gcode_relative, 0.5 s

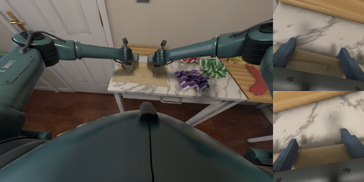R 654 -68 894, 76 2 -65, 1 -100 -2, 81. L 654 98 897, 77 -1 -64, 0 -100 2, 81. Base. Head 6 54. Camera 102 7 1290, 58 6 -81, 10 -100 0

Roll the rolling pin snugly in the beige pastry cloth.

T1 G91 G1 X-3.2 Y-0.2 Z-3.1
T2 G91 G1 X-2.2 Y-0.3 Z-3.1
